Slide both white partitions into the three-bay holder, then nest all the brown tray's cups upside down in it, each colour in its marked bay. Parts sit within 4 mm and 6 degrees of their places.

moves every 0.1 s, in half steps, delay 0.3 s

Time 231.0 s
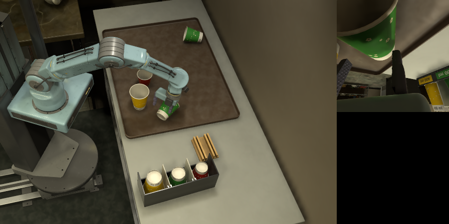C555 R520861504487597481592505460072e461764501

R488492503516418505500
R486492503514418503500
R486492503514418501500
R486492503514418499500e479498457
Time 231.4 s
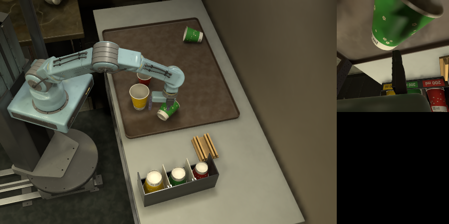C555 R517858505492599488597511522072e456762493

R486492501514418499500
R486492501512416497500
R486494503510416495500
R486494503510416493500e479504459
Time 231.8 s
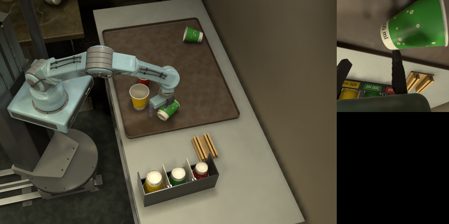C555 R514857506496600494566507575072e451761484

R484494501510418493500e479508457
R484494499507418491500e477506460
R484496503507416489500e477508462
R484496501505416488500e477508462
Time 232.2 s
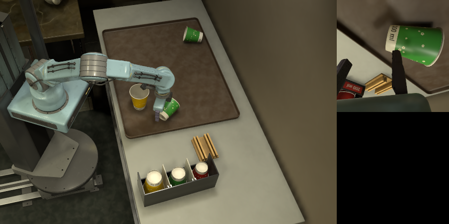C555 R511855506501600501508498600072e447762476

R484494501505418486500e477510462
R480494501503422486500e475508462
R476496502503432488500
R484496501501458492500
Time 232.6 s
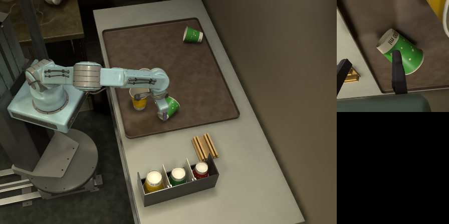C555 R508854506506599508448496585072e442763468

hold
hold
hold
R511526515
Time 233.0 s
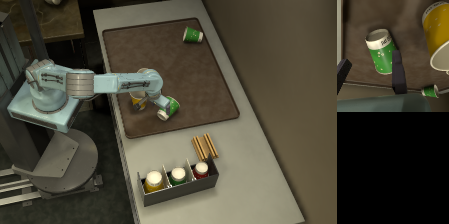C555 R504853507509599513418500557072e438764463

R524552530
R524570530
R516572521500502500500
R511560509e534540503
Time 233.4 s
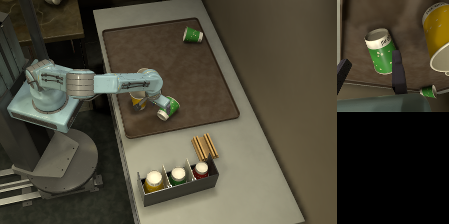C555 R505857509509599513418500558072e443767465

R510542503e522532498
R506520500
hold
R500500500
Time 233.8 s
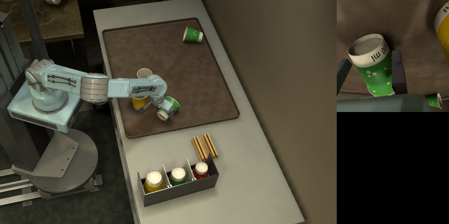C555 R509871513509599513419500558072e451776466

R500500500500500500492
R500500500
hold
hold
